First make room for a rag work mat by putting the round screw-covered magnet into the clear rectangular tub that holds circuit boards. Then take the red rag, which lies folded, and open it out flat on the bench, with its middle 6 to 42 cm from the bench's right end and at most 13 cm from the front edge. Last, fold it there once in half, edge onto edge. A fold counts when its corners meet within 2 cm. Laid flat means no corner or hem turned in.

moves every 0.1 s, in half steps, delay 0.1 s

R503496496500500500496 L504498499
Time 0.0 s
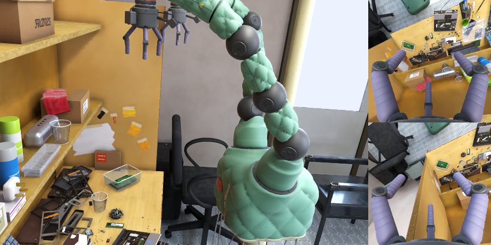C520 R494538605500600500519500402102e575511613 L472539505500600500519500402102e548520488

R496500491502492502500 L502508498500498500500
R485508483504482509488 L500524500502494500497
R467520468511462516500 L495556505502486502500
R450530452516442525483 L490590508504478503497
R436536439521426530500 L487616514506472503500
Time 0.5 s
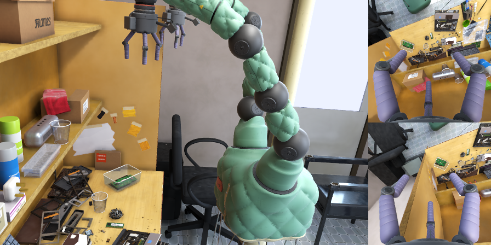C520 R489541601492600504535506407083e575511613 L471547506500600500525501403095e551518486

R427540434522418535490 L485630516506470503500
R425540431522416535500 L485636517505468505500
R423540433522416537490 L485638517505468505495
R421540433524414535500 L485638517505466505500
R417540434526414533491 L485638517507466505500
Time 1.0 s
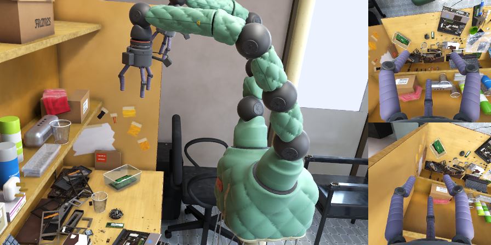C520 R475549589468595507573529438065e575511612 L468572509497600503544504410091e553518482

R409540432531416532500 L485638517508466503500
R401540433535416531494 L483638517508466503495
R394540436539418530500 L483638517506466503500
R387540439544420526495 L483640517505466505500
R382538444550424526500 L485640517505466505500
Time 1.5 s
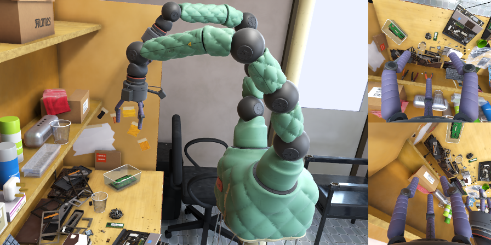C520 R453559575445583502583555504046e567512608 L463604513494600507566509425086e548523481

R378536447554426526495 L485638517505466505495
R375534451556428527500 L485638517505466505500
R373532452558428525495 L483638517505466505500
R373532452558430525500 L483638517505468505500
R376532453556432525500 L483638517506468503495
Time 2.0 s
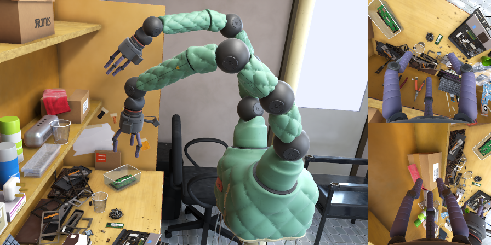C520 R429566566432573501560555558036e553514602 L459630517489599508580513442081e540529483

R393528460549442521500 L483638515506472503500
R418520469538456517500 L483638513504476503500
R448510482522474512500 L482638511503480505500
R475502491511486506500 L480638509503484505500
L481638505
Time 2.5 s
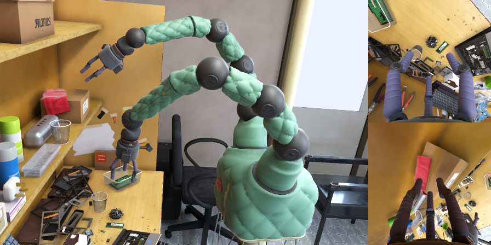C520 R410571559424565496529539588036e537520595 L455663520486599509590516459076e526547486

L480634500502494502500
L482618499
R502498498 L484590499500498502500
L490556498
hold
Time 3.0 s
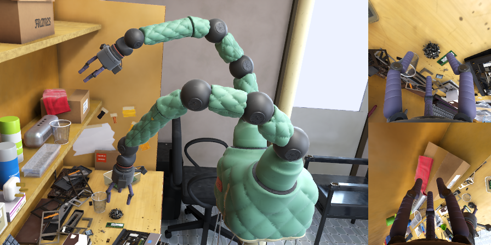C520 R410571559424565496528538588036e537520595 L451686520485599509591517462076e517564488

hold
hold
hold
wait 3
R505492497 L502494498
R507492497
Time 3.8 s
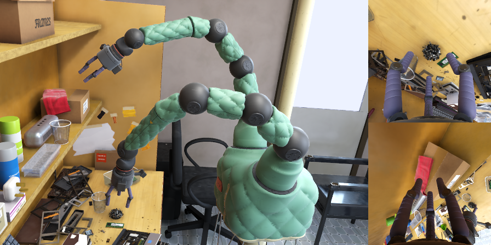C520 R410571559424565496528538588036e537520595 L451687520485598508591517462076e517565488

hold
hold
L504496499
hold
hold
R488500498 L502508498
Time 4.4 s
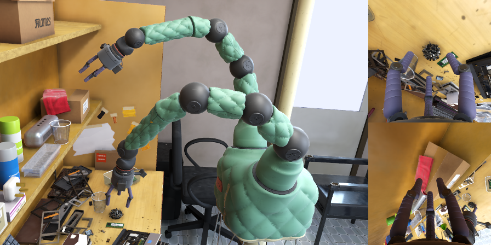C520 R410571558424565496528538588036e537520595 L451686520485598508591517462076e517565488

R474506497 L500524500
R452512497502502502500 L498544500
R438518497 L496556499
R431518498 L498554500
R429518497 L500544500500500500460
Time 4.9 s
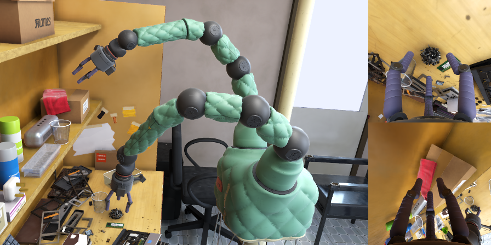C520 R402573558424564497528538588036e531523593 L450694520485599509591517462076e515570489

R429518497 L502526500500500500460
R431518498 L502512500500500500460
R440516497
R452514497500502502500 L502498498500500500460
R470506499 L502496498500500500460
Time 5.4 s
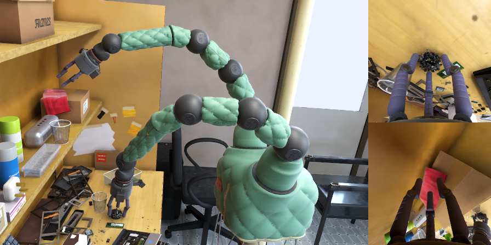C520 R386578558424564497528538588036e517533587 L450699520485599508591517462041e514574489

L504496499502500500460
L506482499502500500490
L508462499500500500490
L508424499500500502490
L511394504e519420495
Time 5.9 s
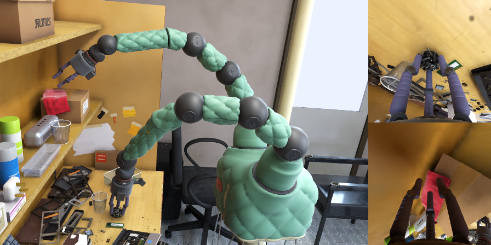C520 R384579558423564497529538588036e515535586 L451694520485599509591517462040e515570489

L513382527500496500500
L512392555500494498500
L508426591502490498500
L501460618502486498500
L497484636502484498500
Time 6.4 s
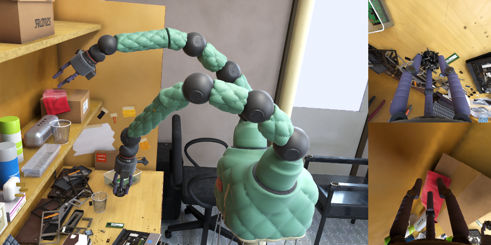C520 R384578558423564497529538588036e515535586 L452676530485598508592517465040e519558492

L496494642502484498500
L496498642504484499500
L496498642504482499500
L497498640504482499500
L495500639504484501500
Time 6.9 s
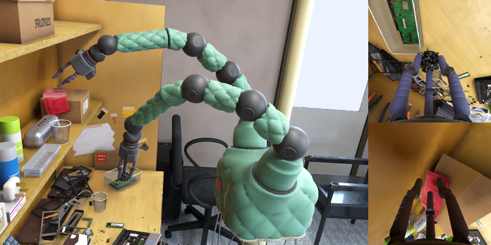C520 R384578558423564497529538588036e515535586 L450676562486599508596516479040e518565516

L488510630504486501500
L479522614504486501500
L474532576
L473536538
L480524511
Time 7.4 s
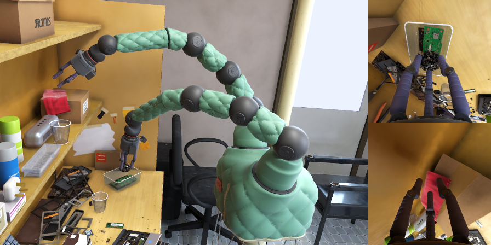C520 R384579558423564497529538588036e515535586 L447680582485599508598516487040e518577530

hold
L498500498
hold
hold
hold
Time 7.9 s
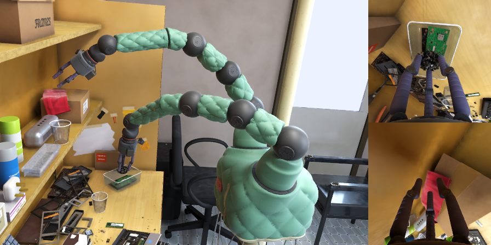C520 R384578558423564497529538588036e515535586 L444683583485598509598516487040e517583532

R502506498500500498500 L502508498
R502516498 L500522498
R502522498 L500540498
R500522498 L500548498
R503518496 L502546498
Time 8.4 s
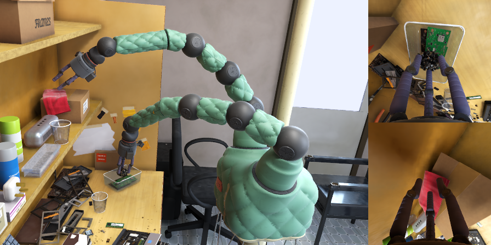C520 R384582558424565497529538588036e514536586 L444689583485599509598516487040e517588532

R505514497 L502538498500500500523
R505508497 L504522499
R504502499 L504510499
hold
R504500499500500500497
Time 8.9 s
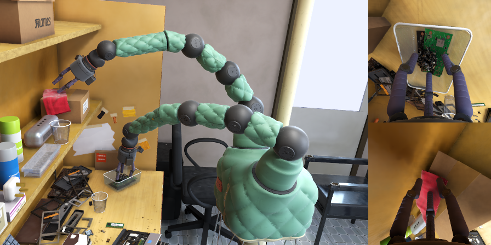C520 R384584558424564497529538588035e514536586 L444694583485599509598516487063e517593533

hold
hold
L502496498
R503498496
hold
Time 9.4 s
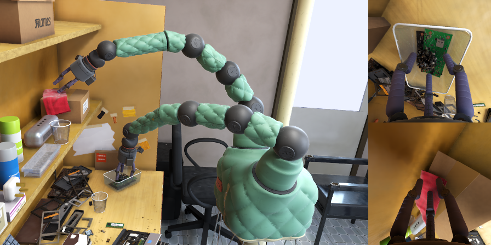C520 R384584558424564497529538588032e514536586 L444694583485599509598516487063e517593533

L502494498
L503480496
L505458497
L507422495
L510392492500504502500
L517374473501516506500
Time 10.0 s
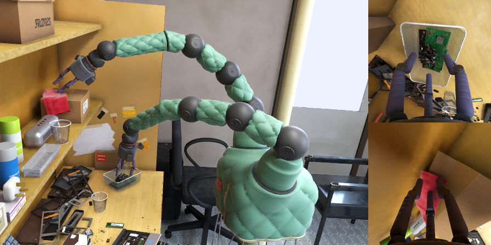C520 R384584558424564497529538588032e514536586 L444685583485598509598516487063e517584532

L525374452500532512500
L532390425501554518500
L540412404502570525500
L547432391501582529500
L549442387500586531500
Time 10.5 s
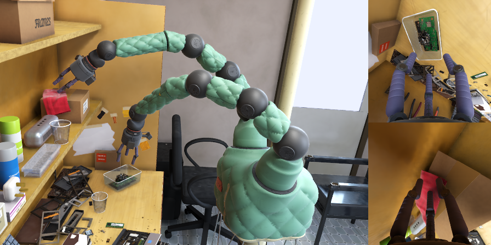C520 R384584558424564497529538588032e514536586 L449665571477596515587527458063e522561520

L546450395501582529500
L542454404501576527500e525430397
L536458413502570525500e521444406
L535462421500562522500e521452417
L532464427500558520500
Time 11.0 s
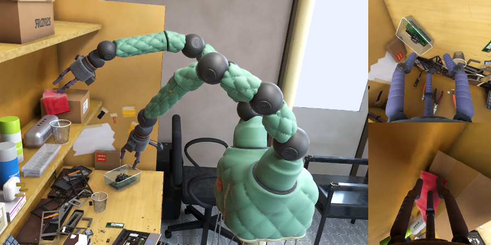C520 R384584558424564497529538588032e514536586 L459655549471590533541542419063e530540494

L531466430500554520500
L528470438501548516500
L522474449499540514500
L516482466501526508500
hold
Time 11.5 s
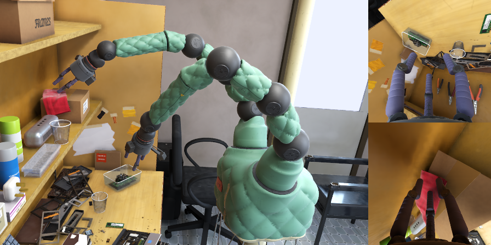C520 R384584558424564497529538588032e514536586 L463650538472587541511545412063e535535483

L505496495500506502500
hold
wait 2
R504500499
R504502499
hold
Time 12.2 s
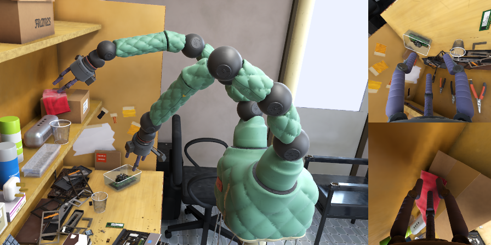C520 R384584558424564497529538588032e514536586 L464649536473587542506545411063e536535481

hold
R504502499500500500493 L505492487505500507500
R506504499500500500490 L509486475512500514497
R507504497500500498490 L511482463516500521500
R507504497 L512480457518500526500
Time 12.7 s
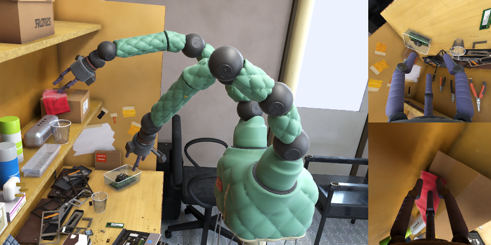C520 R384584558423564497529538588032e514536586 L464649535471585544505548412063e537535479

R505504497500500498490 L510480455517500528500
R504504499 L510480455517500528500
R504504499498500500490 L513478454521502530500e566530461
R504506499498500500490 L514474444524502537500e570538460
R504506499498500500490 L517468432529502544500e573544457
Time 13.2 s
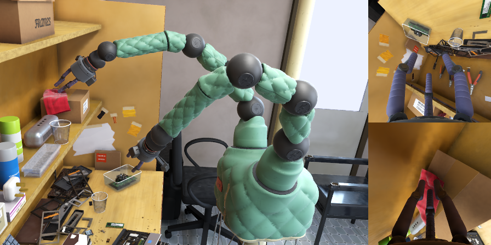C520 R384585558423564497529538588021e514536586 L466645525455570556494560420060e553539469

R504506499500500500492 L515466432528500546500e566544461
R506506499500500500494 L515470442525500539497
R504506499500500498494 L509480461517500528500
R504506501500500498494 L506488479
hold
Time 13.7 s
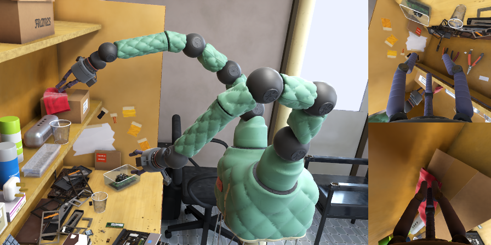C520 R385586558423564497528538588012e515536586 L469640514440546566477569431060e562545464

hold
R504500499
R508490499
R512480500
R516466501
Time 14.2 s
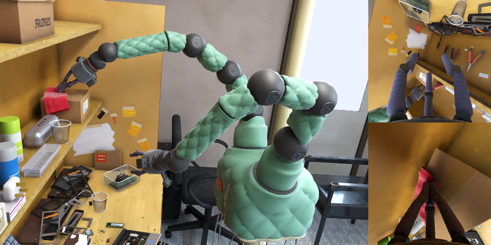C520 R385586558424565497529538588004e515536586 L469639513439544566475569432057e563546463

R518458501
R518458501
R512470500
hold
R504492501
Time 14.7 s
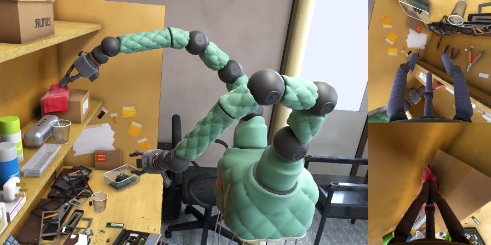C520 R388580558424565497529538588004e517533587 L469639513439544566475569432057e563546463

hold
hold
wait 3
R502498502 L504498503
hold
hold
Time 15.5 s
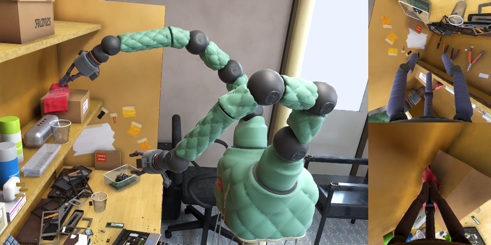C520 R388579558424565497529538588004e518533587 L469639513439544566476569432057e563546463

hold
R506494501 L502498500
R518488501
R534480502
R558468503
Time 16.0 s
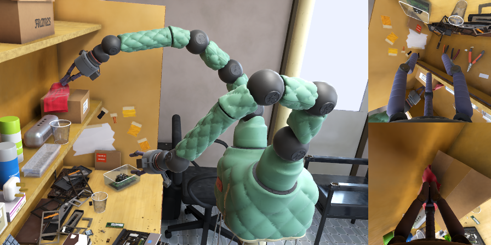C520 R389579558424565497529538588004e518532587 L469640514439544566476569432057e563546463

R583460503498502500500
R601458502491510496500
R612464500483520491500
R614478497471538482500
R615492495460552474500
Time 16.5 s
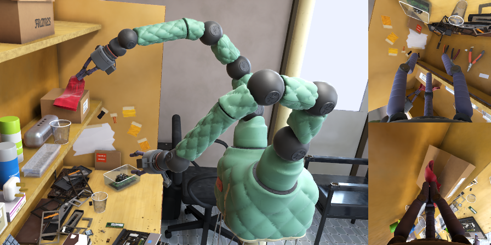C520 R409571559426567499538543582004e534521593 L469639514439544566475569432057e563546463

R612502490453564467500
R610506490450568464500
R608512489449570466500
R604518489451572469500
R596530487456576472500
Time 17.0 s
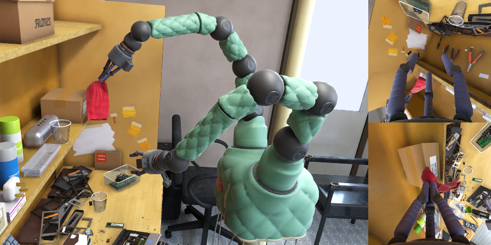C520 R430573557443582504577552537004e543517594 L469640513439544566475569432057e563546463

R588542486460580472500
R574558485466582477500
R563570487471586480500
R551584487477588483500
R541592489484590485500
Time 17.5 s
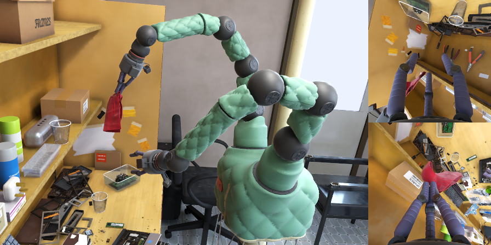C520 R444584554459591509589542482004e544517593 L469640513439544566476569432057e563546463

R530600489488590488500
R525602488492590488500
R523604488494590489500
R523604488496590489500
R523604488496590489500
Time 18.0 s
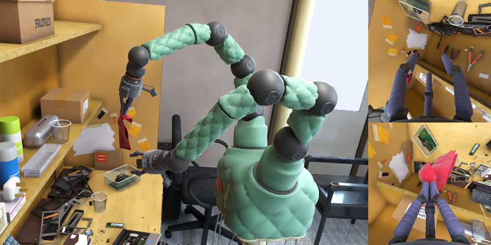C520 R450607551480595524558531425004e532525584 L469640513439544566476569432057e563546463

R523602488496586491500
R520588489496572491500
R516564493497554495500
R509536496498532498500
R506516499
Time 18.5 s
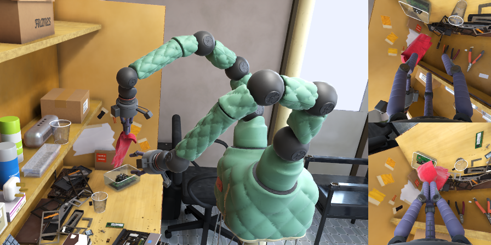C520 R453623549498596527520527406004e523532579 L469640513439544566476569432057e563546463

hold
hold
hold
hold
R502496500
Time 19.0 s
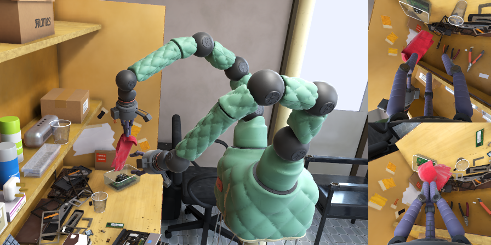C520 R453625549499596527516526405004e522534578 L469640513439544566476569432057e563546463

hold
hold
hold
hold
hold
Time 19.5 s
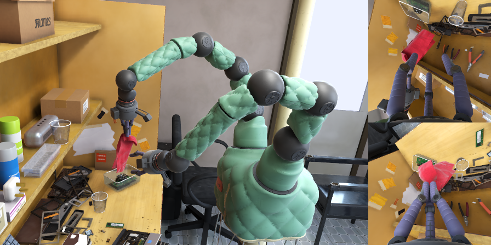C520 R453625549499596527516526405004e522534578 L469640513439544566476569432057e563546463

hold
hold
hold
hold
hold
